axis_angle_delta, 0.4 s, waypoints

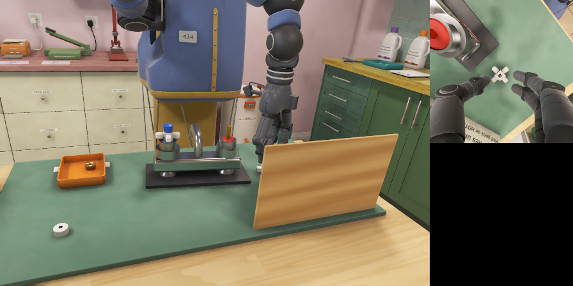R 712 64 76, -3 2 -100, -66 75 3, 45, tips 0 -34 176, 15 33 178, -15 33 178. Base. Camera 1365 -271 410, -88 26 -41, 25 97 6

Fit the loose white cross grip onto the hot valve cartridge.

position: -0.1 0.3 -4.2; rotation: 0.76 -0.65 -0.01 0.4; gripper: 4.5; thumb: 0.0 -0.1 0.0; index: 0.0 0.0 0.0; middle: 0.0 0.0 0.0
base: 0.0 0.0 0.0
